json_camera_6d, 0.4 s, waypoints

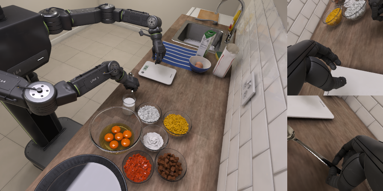R -61 -35 880, -3 60 80, 99 -7 9, 1, tips 15 27 90, 16 45 91, 5 37 56, -8 35 50, -18 34 46. L 70 -204 933, -9 67 73, -41 -70 59, 23, tips 13 -21 105, 20 -58 106, 6 -57 106, -8 -34 56, -18 -33 51. Camera 664, 10 -68 -73
{"right": {"position": [-0.061, -0.035, 0.880], "rotation": [-0.112, -0.800, 0.589, 0.993, -0.072, 0.092], "gripper": 0.001, "thumb": [0.015, 0.027, 0.090], "index": [0.016, 0.045, 0.091], "middle": [0.005, 0.037, 0.056], "ring": [-0.008, 0.035, 0.050], "little": [-0.018, 0.034, 0.046]}, "left": {"position": [0.070, -0.204, 0.933], "rotation": [-0.906, 0.248, -0.343, -0.413, -0.696, 0.588], "gripper": 0.023, "thumb": [0.013, -0.021, 0.105], "index": [0.020, -0.058, 0.106], "middle": [0.006, -0.057, 0.106], "ring": [-0.008, -0.034, 0.056], "little": [-0.018, -0.033, 0.051]}}

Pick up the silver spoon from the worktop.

{"right": {"position": [-0.002, -0.044, 0.773], "rotation": [-0.130, -0.588, 0.798, 0.991, -0.096, 0.090], "gripper": 0.000, "thumb": [0.016, 0.032, 0.088], "index": [0.016, 0.041, 0.090], "middle": [0.005, 0.037, 0.056], "ring": [-0.008, 0.035, 0.051], "little": [-0.018, 0.034, 0.046]}, "left": {"position": [0.067, -0.193, 0.926], "rotation": [-0.913, 0.234, -0.335, -0.400, -0.678, 0.617], "gripper": 0.023, "thumb": [0.013, -0.021, 0.105], "index": [0.020, -0.057, 0.106], "middle": [0.005, -0.057, 0.106], "ring": [-0.008, -0.034, 0.056], "little": [-0.017, -0.033, 0.050]}}
